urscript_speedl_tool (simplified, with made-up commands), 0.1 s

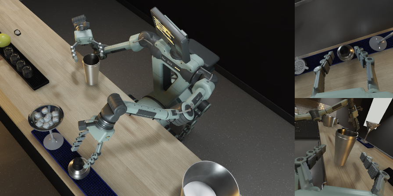R -158 894 915, 32 18 -93, -94 0 -33, 109. L -113 880 406, -45 81 -38, -65 0 76, 70. Camera 998, 11 78 61, 99 -14 0

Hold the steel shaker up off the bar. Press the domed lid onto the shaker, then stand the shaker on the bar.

right: speedl(in_tool([-0.001, -0.004, 0.117, 0.00, 0.00, 0.00]), a=5)
right: rq_move(26)
left: speedl(in_tool([-0.003, 0.000, 0.061, 0.00, 0.00, 0.00]), a=5)
left: rq_move(102)
